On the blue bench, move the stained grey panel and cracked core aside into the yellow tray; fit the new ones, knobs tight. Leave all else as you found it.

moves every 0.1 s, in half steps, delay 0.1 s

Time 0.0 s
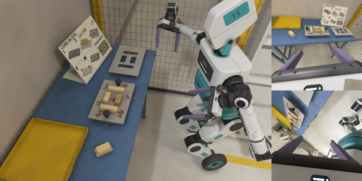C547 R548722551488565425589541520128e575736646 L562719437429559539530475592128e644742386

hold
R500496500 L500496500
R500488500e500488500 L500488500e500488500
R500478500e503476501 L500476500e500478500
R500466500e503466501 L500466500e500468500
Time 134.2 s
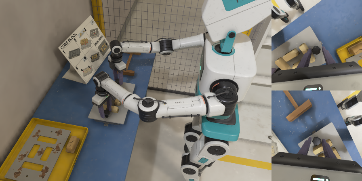C547 R472759518501600501559500420048e544704534 L458759453500600500443500418048e512686402

R499500498498470501500 L501500502500466500500
R499500496498428501500 L501500502500422500500
R501500497500406500500 L500500500500398500500
R500500500500402500500 L500500500500392500500
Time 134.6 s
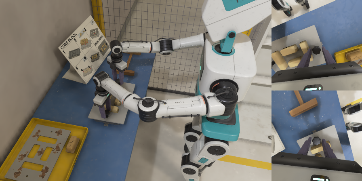C547 R472759518500600500572500431049e544704535 L458759454500600500460500408048e512686402

R500502500500400500500 L500500500500392500500
R500500500500400500500 L500500500501392502500
R502500499500402500500 L500500500501392502500
R502500499500402500500 L500500500502392499500
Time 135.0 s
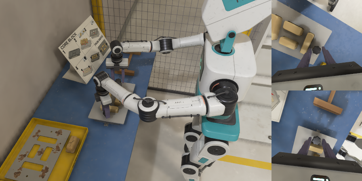C547 R472759517500600500600500509049e544703537 L458759454500600500549500413048e512686402

R500500500500400500500e496486512 L501500502502392499500
R498498501499400498500 L500500500500392500500
R501500502499402498500 L499500498500392500500
R501500497500402500500 L500500500500392500500
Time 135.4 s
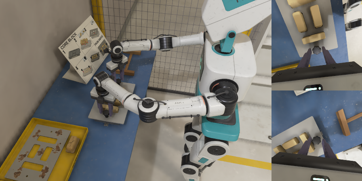C547 R472759517500600500566500575049e543701539 L458759454500600500597500477048e512687402

R500500500500400500500 L500500500500392500500
R500500500500400500500 L500500500500392500500
R498500501500402500500 L500500500500392500500
R500500500500402500500 L501500502500392500500
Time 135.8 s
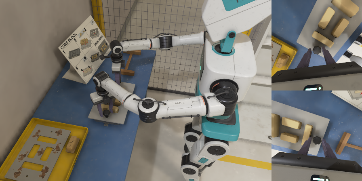C547 R472759517500600500496500600049e543700540 L458759453500600500583500556048e512687402

R500500500500400500500 L500500500500392500500
R500500500500400500500 L500500500500392500500
R500500500500402500500e502488511 L500500500500390500500
R500500500500402500500 L500502500500390500500
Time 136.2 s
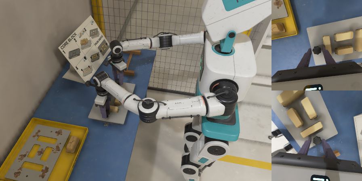C547 R472760517500600500429500570049e543698540 L458759454500600500515500599048e512687402

R500500500500400500500 L500500500500392500500
R500500500500400500500 L500500500500392500500
R498498501500402500500 L500500500500392500500
R500500500500402500500 L500500500500392500500
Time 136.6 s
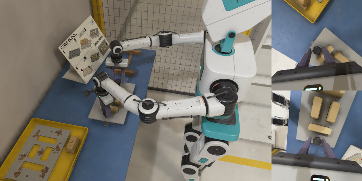C547 R472760517500600500400500502049e543697542 L458759454500600500437500577048e513688402

R502500499498400501500 L500500500500392500500
R500500500498402501500 L500500500500394500500
R498500501500432500500 L500500500500424500500
R500500500500472500500 L500500500500468500500
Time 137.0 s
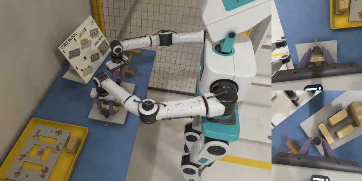C547 R472759517500600500426500433049e543696543 L458759454500600500400500507048e513689402

R500500500500494500500
hold
R500500500500500500460 L500500500500502500460
R500500500500500500460 L500500500500500500460
R500500500500502500460 L500500500500500500460
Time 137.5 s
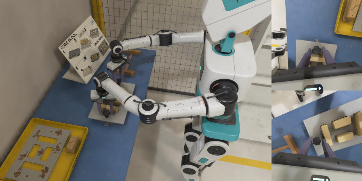C547 R472759517500600500435500424048e543696542 L458759454500600500400500493048e513689402

hold
R500500500500500500490
R500500500500500500490 L500500500500500500490
R500500500500500500490 L500500500500500500490
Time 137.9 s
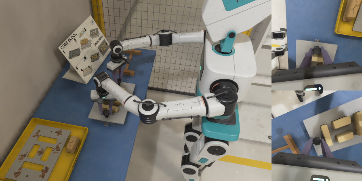C547 R472759517500600500435500424038e543696542 L458759454500600500400500493037e513689402

L500500500500500500490
L500500500500502500500
R500500500500530500500 L500500500500532500500
R500500500500572500500 L500500500500574500500
R500500500500596500500e500500500 L500500500500598500500
R501500502500600500500 L500500500498604501500
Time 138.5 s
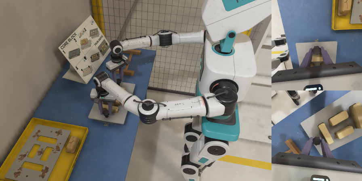C547 R472759517500600500417500443037e543696542 L458759454500600500402500520037e513689402

R503500501500602500500 L500500500498604501500
R503500501500602500500 L500500500500606500500
R503500501500602500500 L499500498500606500500
R503500501500602500500 L499500498500604500500
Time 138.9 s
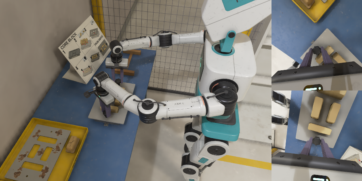C547 R471759517500600500401500517037e543697541 L458759454500600500446500584037e512688402

R506500501500600500500 L501500497500604500500
R506500501500600500500 L501500497500604500500
R506500501499602498500e500504500 L501500497501604502500
R507500500499602498500 L501500497501606502500
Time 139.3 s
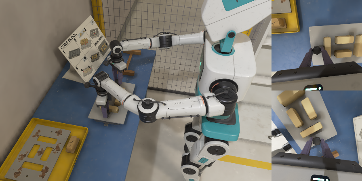C547 R471760517499600500441500581037e543699541 L458759454500600500522500597037e512688402

R507500500499602498500 L501500497500606500500
R506500498499602498500 L501500497500604500500
R508500497499600498500 L501500497500604500500
R508500497499600498500 L501500497500604500500
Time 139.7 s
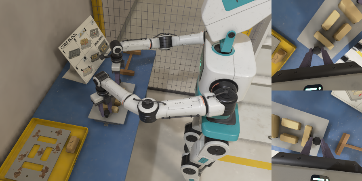C547 R471760518499600501515500599037e543700540 L458760454500600500586500551037e512687402

R507500496499602498500 L501500497500604500500
R507500496497602499500e499506498 L501500497500604500500
R507500496497598499500e500506500 L499500498500602500500
R506500494497596499500e502508496 L499500498500600500500
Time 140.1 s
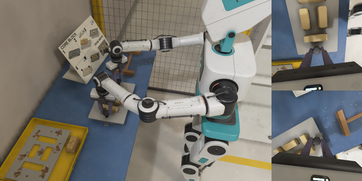C547 R471760518499600501580500560037e543701538 L458760454500600500597500475037e512687402

R506500494497592499500 L498500497500592500500
R506500494497586499500 L498500497500586500500
R503500493498580501500 L498500497500580500500
R503500493498576501500 L498500497500576500500
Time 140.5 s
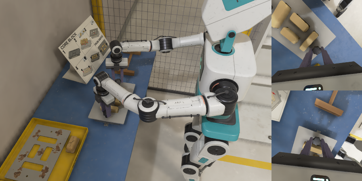C547 R472760518500600501600500495037e543702536 L458760454500600500557500418037e512686402

R503500493498572501500 L499500498501572502500
R503500498497568499500 L502500499500568500500
R504500499499560498500 L503500498498562501500
R506500501499556498500 L503500498498556501500
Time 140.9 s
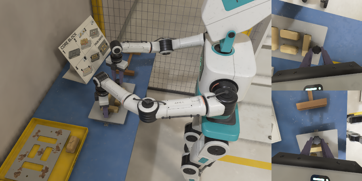C547 R471760517499600500587501451037e544704535 L457760454500600501515501401038e512686402

R504500499500540500500 L503500498500540500500
hold
hold
R500500500500500500500 L500500500500500500500
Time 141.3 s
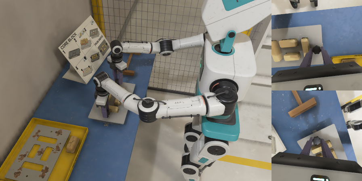C547 R471760518499600500569501428038e544705535 L458760454499600501485501401037e512686402

hold
hold
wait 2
R502500499500500500515 L502500499500500500515
hold
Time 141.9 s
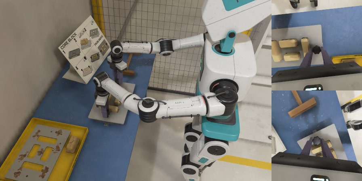C547 R471760518499600500569501427037e544705535 L458760454499600501485501401037e512686402

hold
hold
hold
hold
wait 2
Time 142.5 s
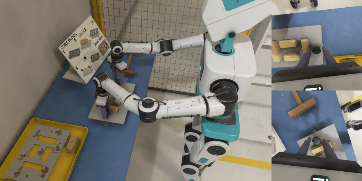C547 R472760517499600500569501427052e544705535 L458760454499600501485501401052e512686402

R500486500500504500500 L500486500500504500500
R502466499501506497500 L502464499499506498500
R510452501502496503500 L507452493502496503500
R524454508506480513500 L518454483508480512500
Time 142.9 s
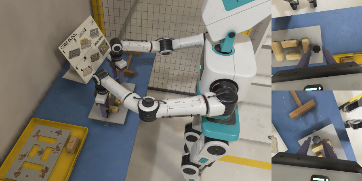C547 R472755517500600500567500426052e543704534 L458755454500600501483501401052e512685401

R536460515510468519500 L526458474514468517500
R543464517512460526500 L532464469519460521500
R551468519513454527500 L536468464521454525500
R556470520514450529500e557540580 L541466461522450526500
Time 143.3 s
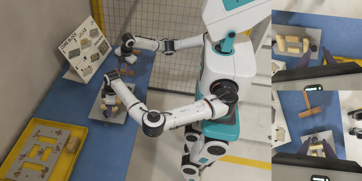C547 R478746520484599505580516442052e550713545 L463747449486599508504509400052e516681382

R559466521516448532500e564524590 L545464459523448528500
R558466519515448531500e564504594 L542466458522450526500
R552470514515452526500e563496585 L540470462521456522500
R541478511510464519500 L530476469515464516500
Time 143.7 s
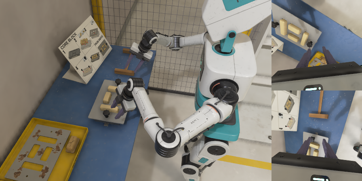C547 R492738525455589505588545483052e564719565 L473738438457589514539532414052e527681360

R529486507506474513500 L519484478510474512500
R515492505504486507500 L510492489506486506500
hold
hold
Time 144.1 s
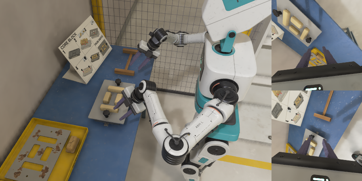C547 R498735526447585501585553500052e573719574 L477735434448584513549542424052e533681353

hold
hold
hold
hold
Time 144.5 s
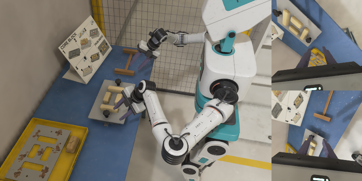C547 R498735526447585501585553500052e573719574 L477735434449585513550542424052e533681353

hold
hold
hold
hold
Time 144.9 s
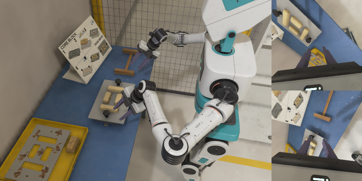C547 R498735526447585501585553500052e573719574 L477735434449585513550542424052e533681353

done
